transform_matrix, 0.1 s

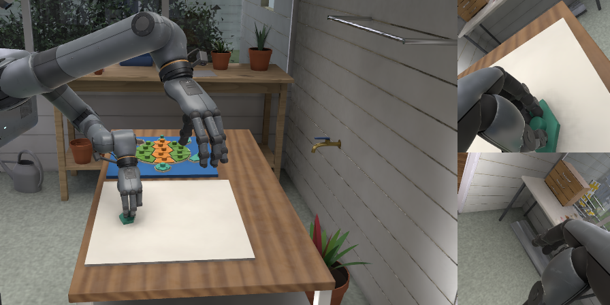R 739 -431 1230, 0 0 -100, 69 -72 0, 96, tips 17 -13 122, 29 106 123, 6 107 125, -18 107 121. L 447 30 834, 0 0 -100, -47 88 0, 15, tips 17 -30 123, 25 -62 125, 6 -60 125, -13 -40 66. Base. Camera 871 -1325 1560, -8 93 -35, 99 10 4
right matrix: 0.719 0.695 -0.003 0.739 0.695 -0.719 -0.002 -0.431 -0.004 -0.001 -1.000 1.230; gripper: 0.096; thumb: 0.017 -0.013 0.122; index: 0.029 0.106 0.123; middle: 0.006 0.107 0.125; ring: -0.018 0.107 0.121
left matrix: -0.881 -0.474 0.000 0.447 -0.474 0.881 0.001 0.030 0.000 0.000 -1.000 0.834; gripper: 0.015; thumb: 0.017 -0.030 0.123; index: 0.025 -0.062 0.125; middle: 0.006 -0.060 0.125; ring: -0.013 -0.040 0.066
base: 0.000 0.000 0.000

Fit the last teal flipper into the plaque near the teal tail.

right matrix: 0.719 0.695 -0.004 0.739 0.695 -0.719 -0.002 -0.431 -0.004 -0.001 -1.000 1.230; index: 0.029 0.106 0.124
left matrix: -0.881 -0.473 0.000 0.446 -0.473 0.881 0.001 0.030 0.000 0.001 -1.000 0.839; gripper: 0.000; thumb: 0.019 -0.046 0.118; index: 0.024 -0.055 0.123; middle: 0.006 -0.054 0.122; ring: -0.013 -0.040 0.063
